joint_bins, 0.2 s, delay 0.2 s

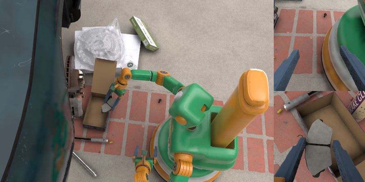R joints 37 44 -22 84 74 -78 141, 466 -197 115, 37 47 -80, 79 -62 0, 53. L joints 19 50 2 139 112 -92 160, 235 71 239, -6 -77 -63, -99 -3 14, 80. Torso joints 15. Camera 295 530 1807, 1 -44 -90, -99 -11 4

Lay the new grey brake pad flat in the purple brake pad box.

145 109 121 95 117 136 124 137 128 128 128 128 128 128 128 255 128
